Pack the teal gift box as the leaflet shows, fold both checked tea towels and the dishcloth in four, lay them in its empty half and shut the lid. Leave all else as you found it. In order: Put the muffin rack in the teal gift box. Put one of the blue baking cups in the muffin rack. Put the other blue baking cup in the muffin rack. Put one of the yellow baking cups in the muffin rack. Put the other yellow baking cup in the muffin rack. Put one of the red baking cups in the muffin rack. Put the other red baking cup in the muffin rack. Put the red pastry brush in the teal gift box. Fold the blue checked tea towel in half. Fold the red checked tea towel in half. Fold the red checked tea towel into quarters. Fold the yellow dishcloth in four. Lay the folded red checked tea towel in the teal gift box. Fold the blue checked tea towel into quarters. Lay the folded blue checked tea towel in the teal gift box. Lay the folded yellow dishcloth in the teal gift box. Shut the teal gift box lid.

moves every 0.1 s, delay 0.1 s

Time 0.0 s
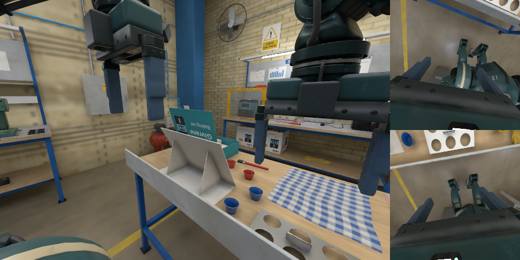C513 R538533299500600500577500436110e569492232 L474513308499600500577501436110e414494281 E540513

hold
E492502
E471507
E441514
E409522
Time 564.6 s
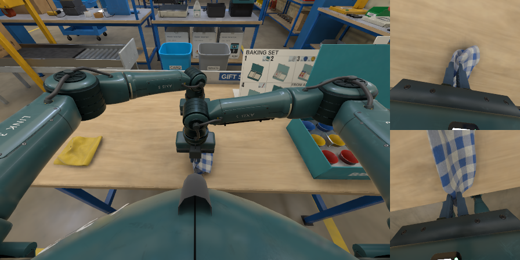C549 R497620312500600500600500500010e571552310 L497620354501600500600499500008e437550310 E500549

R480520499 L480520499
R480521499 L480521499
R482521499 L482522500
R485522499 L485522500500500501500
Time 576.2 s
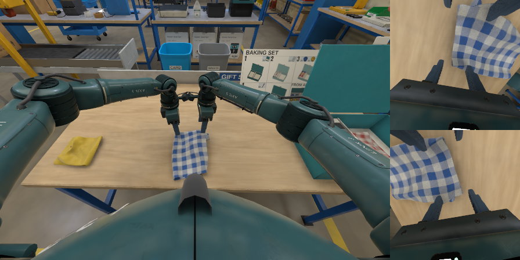C549 R505629360492599494487505599062e560565308 L478629357509599495514494401053e423552307 E500549

R500500500
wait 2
R500503500 L500503500
R500507500 L500506501
R500511500 L501510501
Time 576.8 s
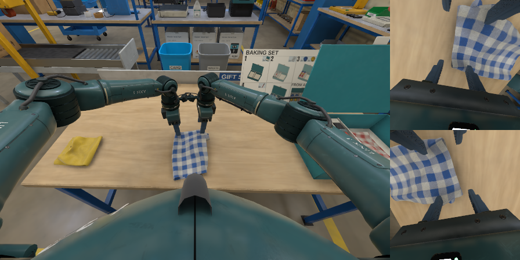C549 R505630361492600494487504599062e559566308 L478630357509599495514494401053e424553307 E500549

R500512501500501500500 L501512500
R500513501 L501513500500499500500
R500514500 L501513501
R500514500 L501513501
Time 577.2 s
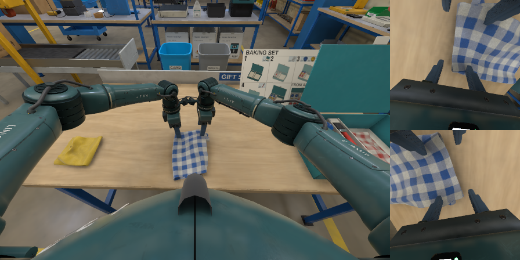C549 R505635361492600494487504599062e557568308 L478635357509599495514494401053e425555307 E500549

R500513500 L500512501
R500511501 L500510500
R500508500 L500507500
R501506500
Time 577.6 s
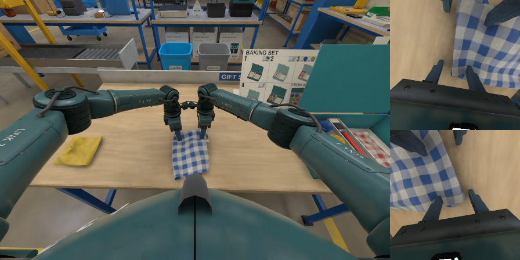C549 R505640361492599494487504599062e555570307 L478640357509599495514494401053e427558307 E500549

hold
L500501501
hold
hold
hold
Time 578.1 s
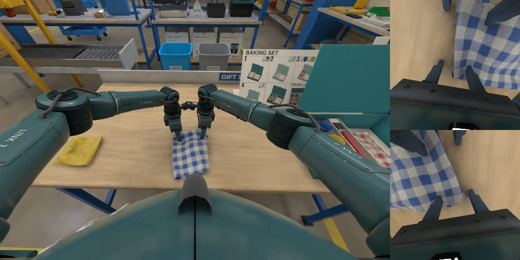C549 R505640361491599494487505599062e555570307 L478641357509599495514494401053e427559307 E500549

hold
R500504499499500500500 L500501500
L501503500
R500504500499500500500 L501504500
R500504500498500499500 L500504500
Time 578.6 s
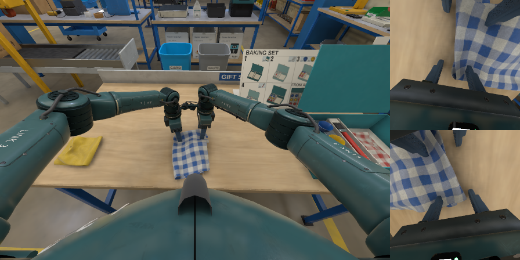C549 R505640361491599492487507599062e554570307 L479641357509599495514494401053e428559307 E500549

R500504500498500499500 L500505500
R500504500498499500500
hold
L500504500
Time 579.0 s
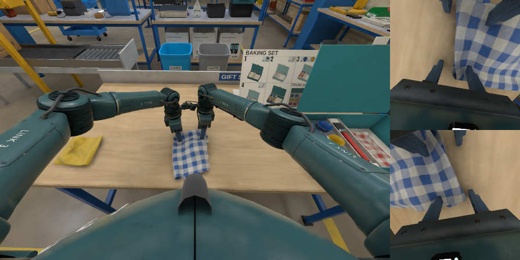C548 R505641361492599489487510599062e551569307 L478641358509600496514495401053e428559308 E500549

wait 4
R500504500
hold
hold
R500504499500500499496
R500504498
R501504498500500500496
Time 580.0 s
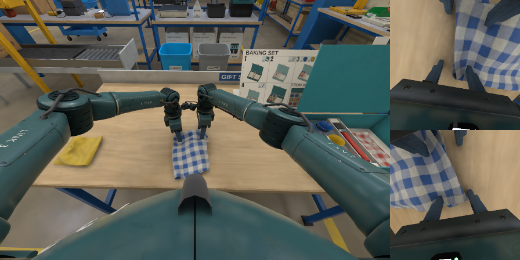C548 R504641361492599489487510599058e550569307 L478641358509600496514494401053e428559308 E500549

R501504498499500500500
R501503498499500500495 L500504499499500500496
R500504497 L500504498
R501504498500500499496 L501504497499500499494
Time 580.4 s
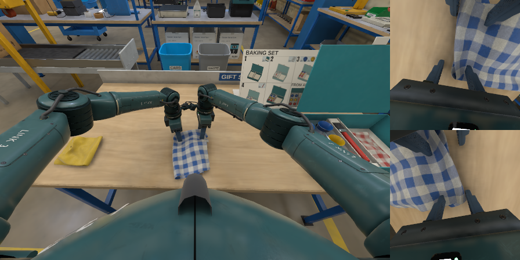C549 R505641360492599487486512598049e551570307 L478641358509600496515495401049e427559307 E500549

R501503498 L501504496
R501503498499500500495 L501504495498500500495
R501504497 L501504495
R501503497499500500496 L501504495498501500495
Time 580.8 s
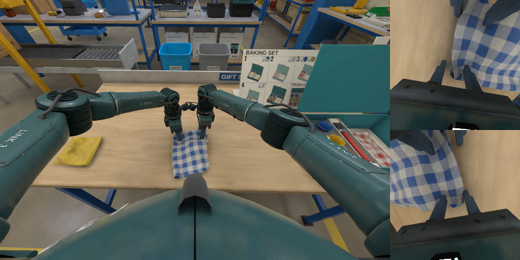C549 R505641359492599486486513598040e551570307 L479641357509600496515494401041e427559307 E500549

R501503497499500499500 L501504494
R501503498499500499496 L501504495498500499496
R501503497 L501504495
R501503497499500500496 L501504495498500500495
